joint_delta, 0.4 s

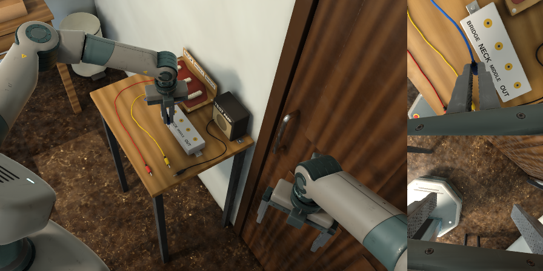R joints -25 129 19 130 112 -60 49, 439 -359 273, 0 0 -100, 0 -100 0, 128. L joints 93 24 -112 81 -86 70 -81, 693 146 91, 4 2 -100, 67 -74 1, 10. Torso joints 738. Base. Camera 25 -323 1135, 52 26 -81, 49 -87 4

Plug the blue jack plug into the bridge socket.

L541462392635182476648490 B500500500
